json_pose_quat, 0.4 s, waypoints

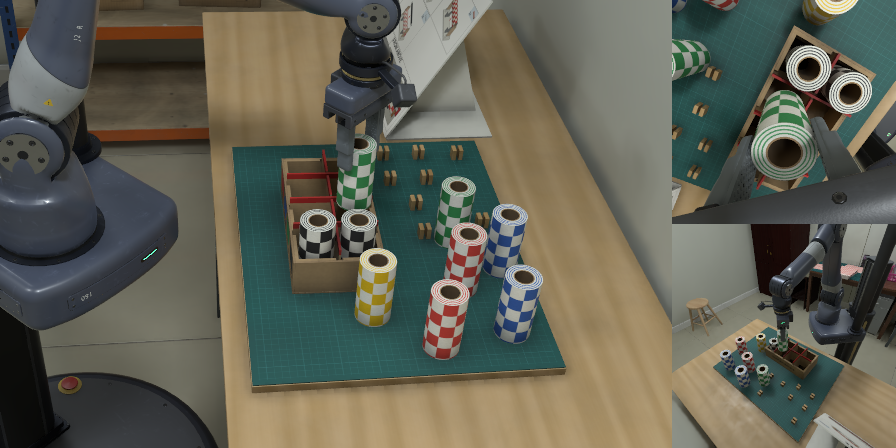R 392 290 1054, 1 0 -100, -2 -100 0, 49. Base. Camera 1031 -662 1861, -44 63 -63, 79 61 6
{"arm": {"position": [0.392, 0.290, 1.054], "rotation": [0.000, -1.000, 0.009, -0.003], "gripper": 0.049}, "base": [0.000, 0.000, 0.000]}

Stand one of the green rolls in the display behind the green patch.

{"arm": {"position": [0.393, 0.290, 1.047], "rotation": [0.000, -1.000, 0.005, -0.005], "gripper": 0.047}, "base": [0.001, 0.000, 0.001]}
